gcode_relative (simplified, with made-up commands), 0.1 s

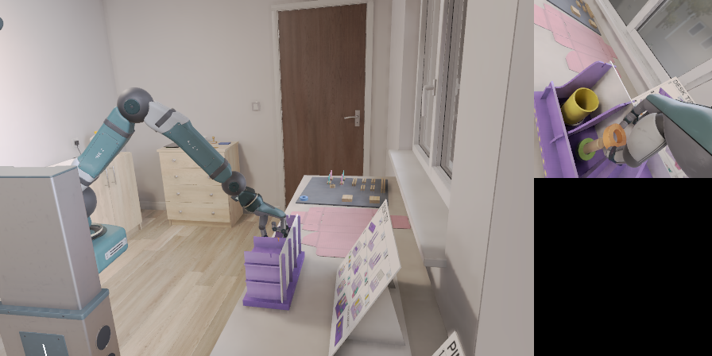R 234 -562 145, -8 -8 -99, 41 -91 4, 24, tips 15 20 124, 16 73 125, 7 45 62. Base. Camera -848 -751 669, 94 18 -28, 17 -98 -5

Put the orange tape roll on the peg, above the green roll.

G91 G1 X0.6 Y-0.7 Z-9.7 A0.0 B0.0 C0.0 S8.3
